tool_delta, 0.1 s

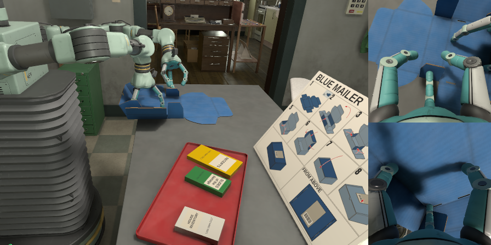R -149 452 981, 0 100 0, 58 0 -81, 136, tips 0 -76 147, 66 39 146, -66 38 147. L -25 395 1093, 21 74 -64, -71 -34 -62, 54, tips 0 35 147, 30 -18 146, -30 -18 146. Base. Camera 1308, 2 47 88, 100 -4 0

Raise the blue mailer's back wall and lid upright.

R498502518500500500485t500506502i501500500m505496502 L484495491504475507466t500486496i482510494m518510494 B500500500
